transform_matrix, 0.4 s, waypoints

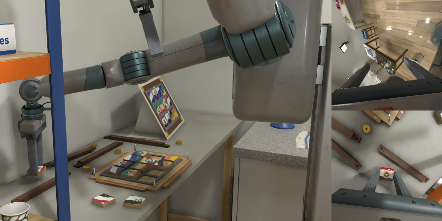R 776 -93 51, 1 -1 -100, -30 95 -1, 49. L 274 263 518, -42 65 -64, -1 -70 -71, 128. Base. Camera 35 999 539, 26 -94 -23, -96 -27 1
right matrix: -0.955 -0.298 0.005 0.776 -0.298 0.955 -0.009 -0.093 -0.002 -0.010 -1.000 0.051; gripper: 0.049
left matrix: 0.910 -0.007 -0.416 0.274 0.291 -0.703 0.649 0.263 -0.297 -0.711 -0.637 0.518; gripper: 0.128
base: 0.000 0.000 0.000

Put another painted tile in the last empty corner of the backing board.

right matrix: -0.614 -0.790 -0.004 0.694 -0.789 0.614 -0.004 -0.116 0.006 0.001 -1.000 0.076; gripper: 0.039
left matrix: 0.910 -0.007 -0.415 0.273 0.291 -0.702 0.650 0.263 -0.296 -0.712 -0.637 0.518
